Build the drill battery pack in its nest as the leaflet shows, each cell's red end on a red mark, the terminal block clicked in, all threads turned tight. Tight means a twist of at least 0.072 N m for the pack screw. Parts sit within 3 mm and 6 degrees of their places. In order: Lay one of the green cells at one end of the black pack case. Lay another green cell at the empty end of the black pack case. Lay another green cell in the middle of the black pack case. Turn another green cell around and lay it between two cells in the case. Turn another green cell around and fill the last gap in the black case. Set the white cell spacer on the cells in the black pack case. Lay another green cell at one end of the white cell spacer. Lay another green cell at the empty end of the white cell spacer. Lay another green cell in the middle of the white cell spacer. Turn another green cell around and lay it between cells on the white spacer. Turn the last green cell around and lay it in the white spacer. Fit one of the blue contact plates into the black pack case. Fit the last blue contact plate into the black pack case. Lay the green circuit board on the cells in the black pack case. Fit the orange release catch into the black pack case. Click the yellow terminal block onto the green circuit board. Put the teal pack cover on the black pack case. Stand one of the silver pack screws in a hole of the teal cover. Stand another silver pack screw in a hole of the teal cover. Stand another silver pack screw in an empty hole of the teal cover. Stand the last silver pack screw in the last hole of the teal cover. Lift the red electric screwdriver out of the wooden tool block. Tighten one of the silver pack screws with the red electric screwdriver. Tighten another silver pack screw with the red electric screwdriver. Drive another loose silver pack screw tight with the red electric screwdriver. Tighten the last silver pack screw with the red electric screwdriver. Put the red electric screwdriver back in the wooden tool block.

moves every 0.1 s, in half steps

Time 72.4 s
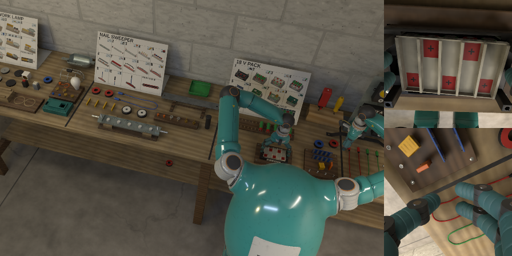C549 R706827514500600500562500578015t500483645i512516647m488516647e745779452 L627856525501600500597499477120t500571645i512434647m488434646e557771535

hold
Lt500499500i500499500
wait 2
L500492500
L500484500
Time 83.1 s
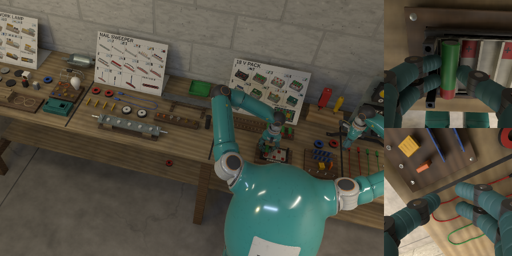C549 R706827514500600500562500578015t500483645i512516647m488516647e745779452 L617855527500600501597500476014t500517645i512485647m488485646e547770535

Lt500502499i500497500m500497500
Lt500503500i500496500m500496500
Li500496500m500496500
hold
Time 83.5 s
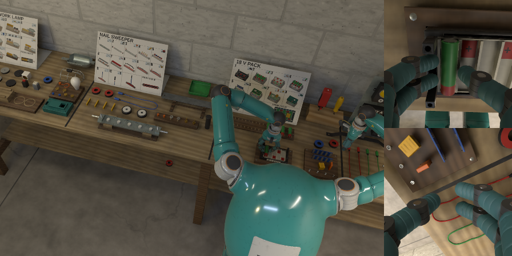C549 R706827514500600500562500578015t500483645i512516647m488516647e745779452 L617855527500600501597500476021t500520645i512482647m488482647e547770535

Li500498500
Lt500501500m500499500
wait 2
L500488500
L501474501
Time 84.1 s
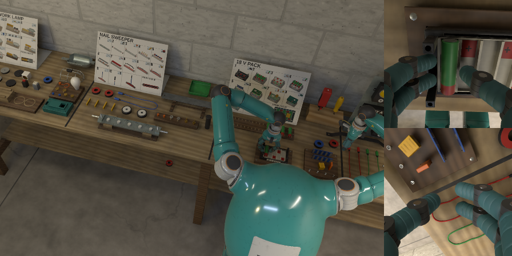C549 R706827514500600500562500578015t500483645i512516647m488516647e745779452 L617855527500600501597500476024t500521645i512480647m488480647e547770534

L500456506
L502450513
L507468534
L514490556
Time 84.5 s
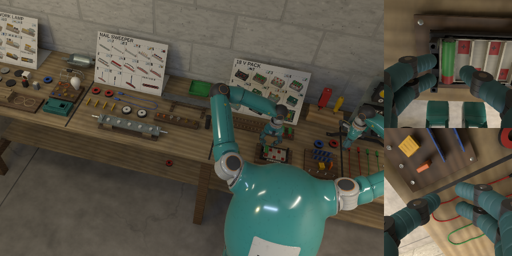C549 R706827514500600500562500578015t500483645i512516647m488516647e745779452 L618845531501600501597500476024t500521645i512480647m488480647e545766533

L519510580e519520509
L524518601500498500500e527526512
L526522611e534532513
L526524611e544540514
